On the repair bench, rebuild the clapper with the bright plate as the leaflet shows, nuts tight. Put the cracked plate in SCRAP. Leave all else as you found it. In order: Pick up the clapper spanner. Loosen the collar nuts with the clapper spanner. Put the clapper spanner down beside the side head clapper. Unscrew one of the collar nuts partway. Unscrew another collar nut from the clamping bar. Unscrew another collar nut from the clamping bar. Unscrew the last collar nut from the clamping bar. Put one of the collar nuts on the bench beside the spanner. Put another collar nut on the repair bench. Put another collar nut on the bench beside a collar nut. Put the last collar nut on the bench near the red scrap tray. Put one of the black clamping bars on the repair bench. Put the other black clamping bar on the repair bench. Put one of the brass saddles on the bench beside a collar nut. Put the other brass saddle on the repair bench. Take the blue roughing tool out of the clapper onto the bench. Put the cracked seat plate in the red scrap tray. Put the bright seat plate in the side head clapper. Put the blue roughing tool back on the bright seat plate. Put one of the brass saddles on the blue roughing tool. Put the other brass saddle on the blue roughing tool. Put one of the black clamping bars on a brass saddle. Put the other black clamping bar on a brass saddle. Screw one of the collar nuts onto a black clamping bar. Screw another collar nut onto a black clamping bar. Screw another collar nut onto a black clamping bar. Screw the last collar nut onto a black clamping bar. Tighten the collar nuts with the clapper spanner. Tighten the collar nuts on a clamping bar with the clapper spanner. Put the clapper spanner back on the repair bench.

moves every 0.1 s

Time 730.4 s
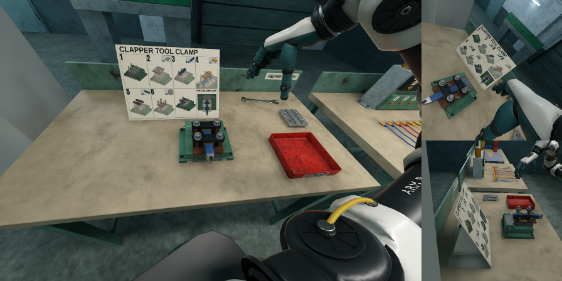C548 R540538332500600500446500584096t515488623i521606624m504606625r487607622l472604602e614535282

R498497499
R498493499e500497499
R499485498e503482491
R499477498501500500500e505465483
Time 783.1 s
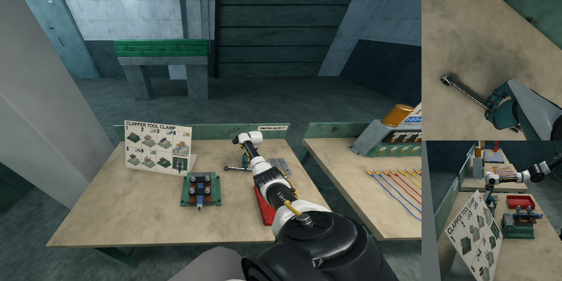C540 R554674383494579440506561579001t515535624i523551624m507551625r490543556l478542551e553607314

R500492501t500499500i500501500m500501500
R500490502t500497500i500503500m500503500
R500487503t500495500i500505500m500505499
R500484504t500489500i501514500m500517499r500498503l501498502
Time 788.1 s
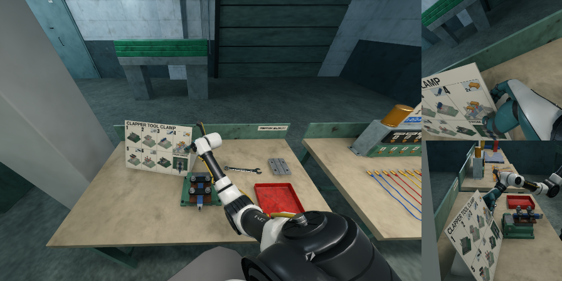C540 R468639394416554504530541586036t515521624i524573626m507572626r490540566l478539559e528624296

Rt500506500i500494500m500494500
hold
Ri500494500m500494500
Rt500504500i500494499m500494499
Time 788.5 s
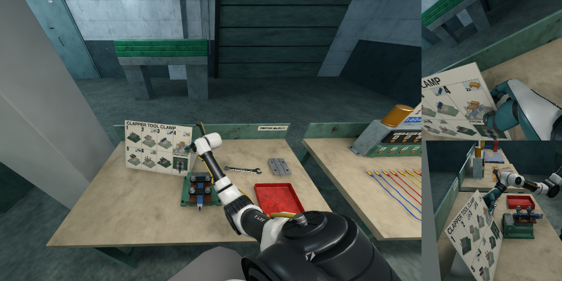C540 R468639394416554504530541586024t515527624i524566626m507566626r490540566l478539559e527624296

Rt500504500i500494499m500494499
Rt500504500i500494500m500494500
Rt500504500m500495500
Rt500504500i499496500m500495500
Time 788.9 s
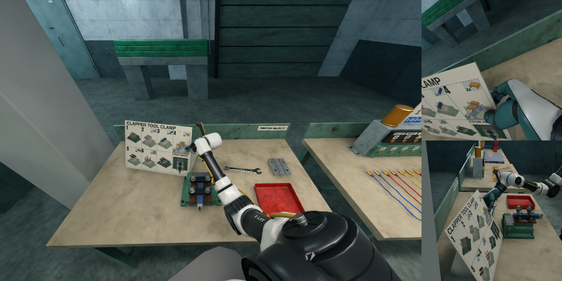C540 R468639394416554504530541586012t515532624i524559626m507558625r490540566l478539559e528624296

Rt500504500i499494500m500495500
Rt500504500m500495500
Rt500504500i500495500m500495500
Ri500495500m500496500
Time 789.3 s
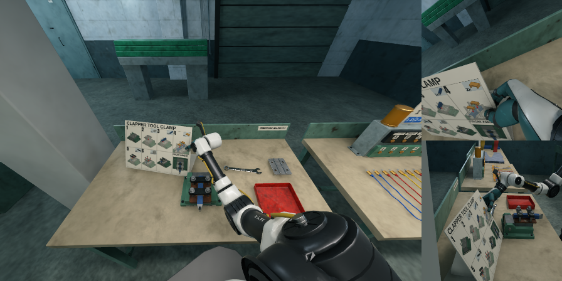C540 R468639394416554504530541586002t515536625i524553626m507552625r490540566l478539559e528624296

Rt500504499i500498499m499499499
Rt501510496i499496497m499497497r500500498l501500498
Rt501516494i498495497m499494496r500500497
Ri498494497r500500497l501500497
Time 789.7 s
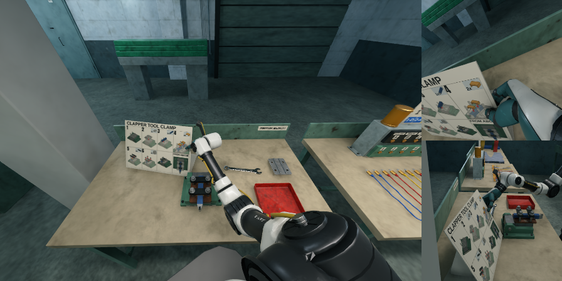C540 R468639394416554504530541586000t515538624i523552625m506552624r490540564l479540558e528624296

Ri498493498m500493497r500500497
Ri499493497r500500497l500500498
Rr500500497l500500498
Rr500500497l500501498
hold
R500498499t501514495r500501497l500501498
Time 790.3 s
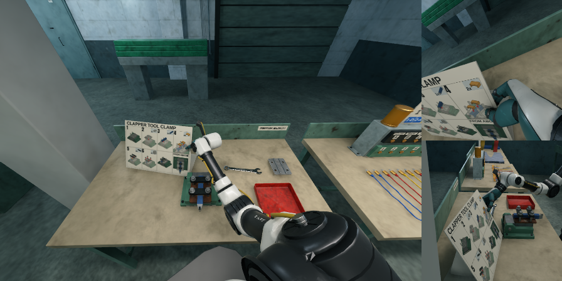C540 R468639394416554504530541586000t515538624i523552625m507552625r490540559l479540554e528624296

R502498500
R503498502
R506498504500499500500r500501499l500501498
R509498507500498500500
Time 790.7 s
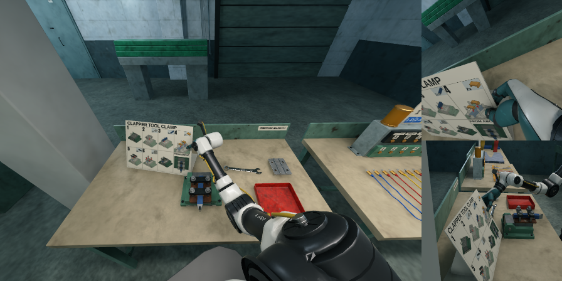C540 R470639395416554503529541586000t515538624i523552625m507552625r490541557l478541551e529624297

R513498509500498500500
R515498510500497500500m499493496r499501499
R518498510500497500500
R520498511501496500500
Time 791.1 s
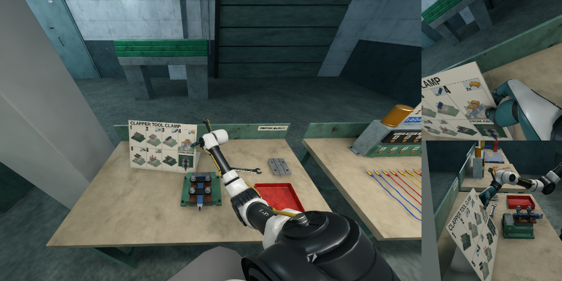C540 R476639400416554500526541587000t515538624i523551624m507551624r490542556l478542551e534621301

R522498511501496500500
R523497510500496500500
R522497510500497500500
R522498510500497500500
